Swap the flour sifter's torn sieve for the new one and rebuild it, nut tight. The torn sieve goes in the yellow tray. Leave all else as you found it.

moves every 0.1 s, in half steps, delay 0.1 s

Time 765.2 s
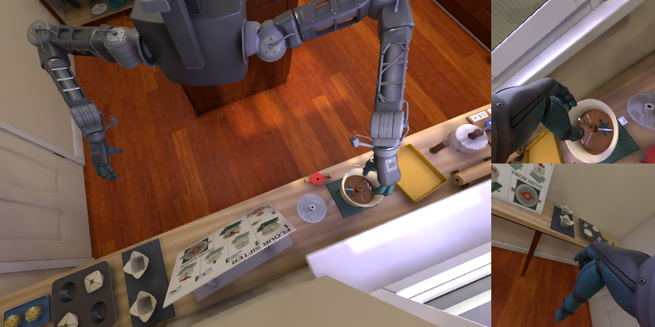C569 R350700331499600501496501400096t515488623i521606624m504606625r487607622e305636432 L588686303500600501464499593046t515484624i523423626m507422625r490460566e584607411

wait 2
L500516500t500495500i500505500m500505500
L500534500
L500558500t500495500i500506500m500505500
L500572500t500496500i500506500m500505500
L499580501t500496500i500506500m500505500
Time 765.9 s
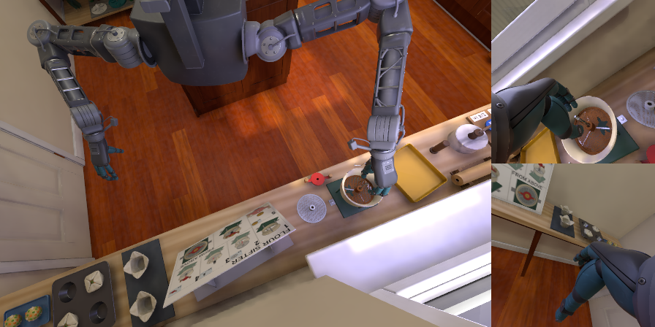C569 R350700331499600501496501400096t515488623i521606624m504606625r487607622e305636432 L588692303500600500464500593037t515479625i523428626m506427625r490460566e585609409

L499576501t499496500i500506500m500505500
L499562501t499495500i500506500m500505500
L501544501t500495500i500506500m500505500
L500522500t500495500i500506500m500506500
L500506500t500495500i500506500m500506500
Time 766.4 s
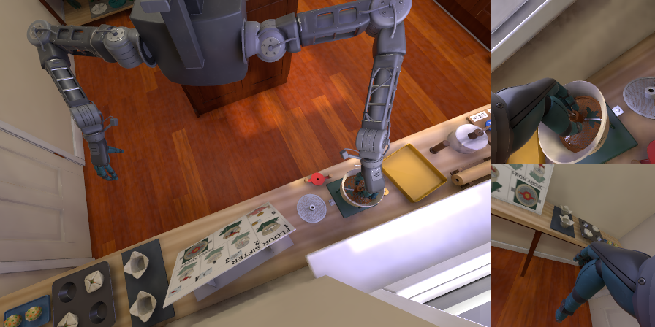C569 R350700331499600501496501400096t515488623i521606624m504606625r487607622e305636432 L588710303500600500464500593021t515472625i523437626m506436626r490460566e588618405

Lt500495500i500500499m500506500
Lt500498499i500503499m500501499
Lt500493498i499506498m500503498
Lt501489496i499509498m499505497r500500497
Lt501490497i499507498
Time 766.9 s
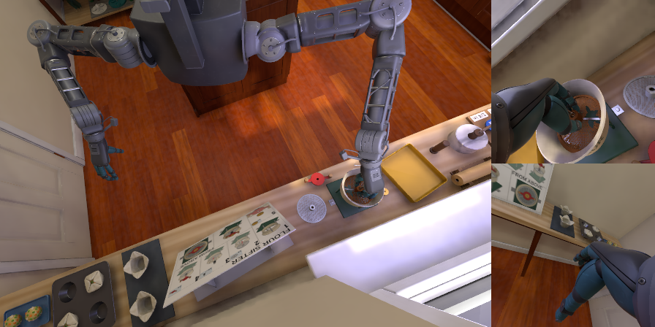C569 R350700331499600501496501400096t515488623i521606624m504606625r487607622e305636432 L588710303500600500464500593016t515470624i524439626m507439626r490460566e588618405

Lt501490497i499507498r500500497
Lr500500497
hold
L500488500t501489497m500506498r500500497
L500468500r500499497
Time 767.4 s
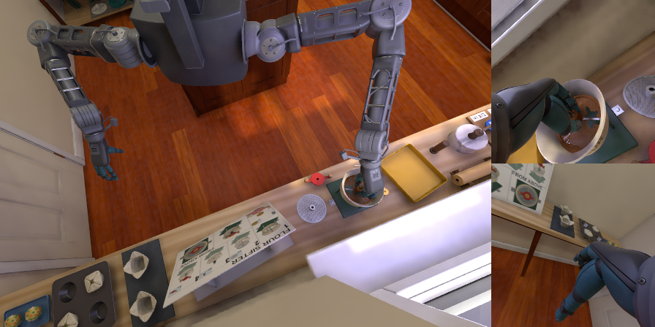C569 R350700331499600501496501400096t515488623i521606624m504606625r487607622e305636432 L588710303500600500464500593014t515469624i524440626m506439625r490460561e588618405

L501438501i498508498
L503412500r500499498
L503396500t502488497i498508497m500506497r500499498
L503390500
L517400506500500500500i499508497r500499499
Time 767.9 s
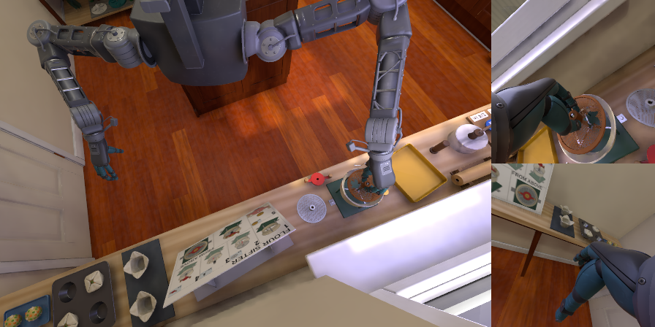C569 R350700331499600501496501400096t515488623i521606624m504606625r487607622e305636432 L588691303500600500464500593014t515469624i523441626m506440625r490458557e585610409

L542420514
L566456521t502485496r500499499
L581500527
L586536530
L585558531
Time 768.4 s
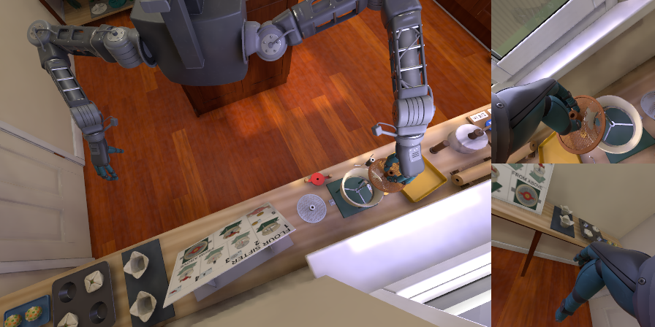C569 R350700331500600501496501400096t515488623i521606624m504606625r487607622e305636432 L602679308500600500465500593014t515469624i524441626m506440625r490457556e583603416

L583566530
L583566530
L583566530
L582568528
L579572528
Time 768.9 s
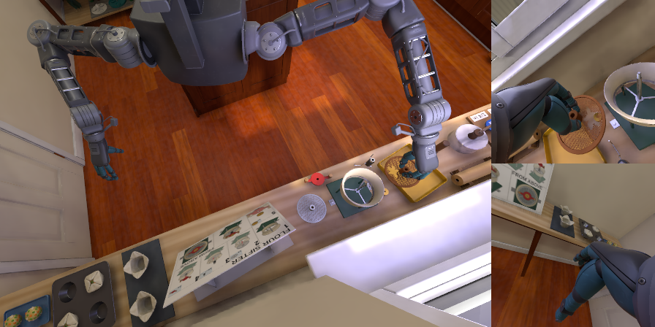C569 R350700331500600501496501400096t515488623i521606624m504606625r487607622e305636432 L624696315499600500465500594014t515469624i524441626m506440625r490457556e586612416

L578572527
L576572528
L575570527
L566562524
L551546517
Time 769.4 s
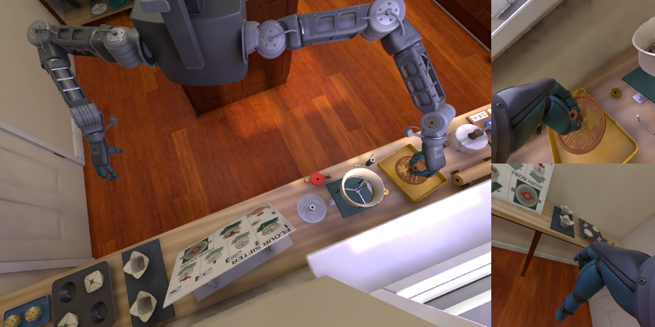C569 R350700331499600501496501400096t515488623i521606624m504606625r487607622e305636432 L644715323499600500464500593014t515469624i524441626m506440625r490457556e589626411

L533528510500500497500
L514512506
hold
hold
hold
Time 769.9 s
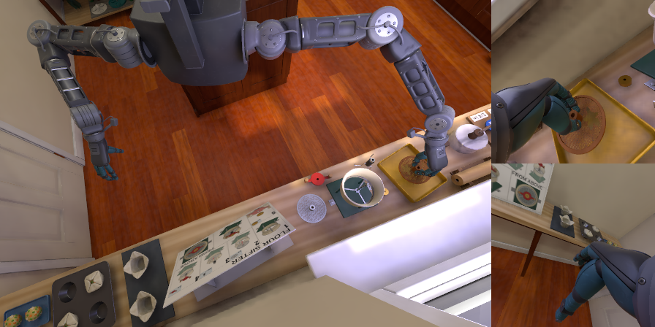C569 R350700331499600501496501400096t515488623i521606624m504606625r487607622e305636432 L649720325500600500465500594014t515469624i524441626m506440625r490457556e589631407

L500516500
L500534500
L500542500
L500536500
L500520500
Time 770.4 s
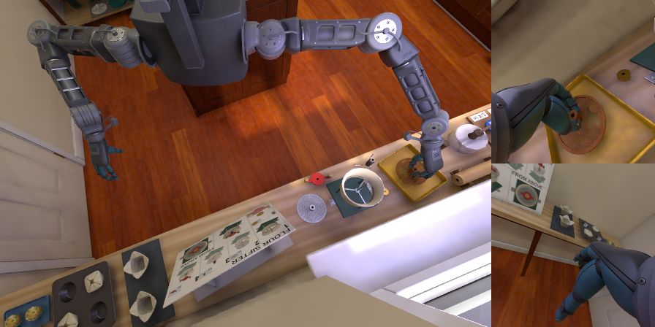C569 R350700331499600501496501400096t515488623i521606624m504606625r487607622e305636432 L649726325500600500465500594014t515469624i524441626m506440625r490457556e589633404

hold
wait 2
L500502500t501493498i499504499m500503499
Lt499500500i500501500m500501500
Lt500502500i500498500m500498500
L500496500t500504500i500496500m500496500
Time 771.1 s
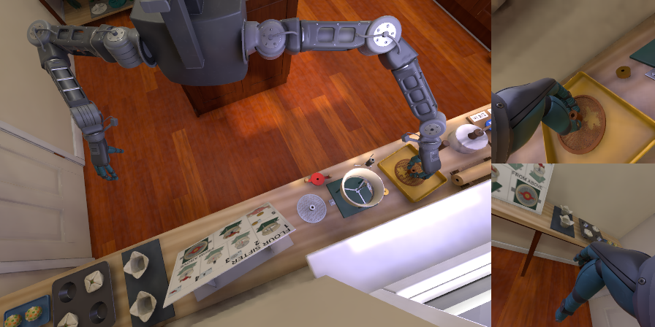C569 R350700331499600501496501400096t515488623i521606624m504606625r487607622e305636432 L649728324500600500465500594015t515470624i524441626m506439625r490457556e589635403

L499476501t501509500i500487500m500489500r500501502
L497450500r500502506
L482432493t500504500i500493500m500494500r500502508
L459424484r500502506
L431432476r500501504
